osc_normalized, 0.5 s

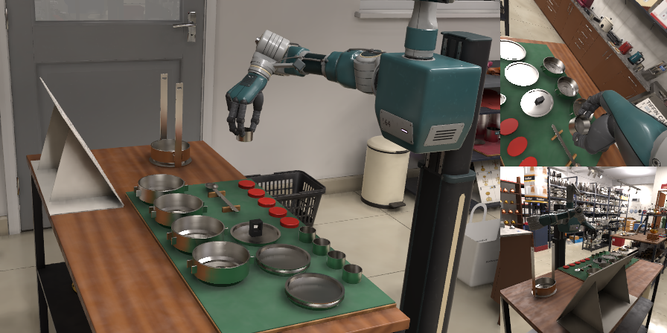R 437 -158 243, 1 0 -100, 90 44 1, 34, tips 15 22 124, 24 71 125, 6 72 125, -10 43 56, -22 42 51. Base. Camera 1129 1318 737, -41 -85 -34, -91 41 5

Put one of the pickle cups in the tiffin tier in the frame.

[0.094, -0.718, 0.186, -0.001, -0.010, -0.229, 0.59, 0.000, 0.000, 0.000, 0.000, 0.000, 0.000, 0.000, 0.000, 0.000, 0.000, 0.000, 0.000, 0.000, 0.000, 0.000, 0.000, 0.000, 0.000]
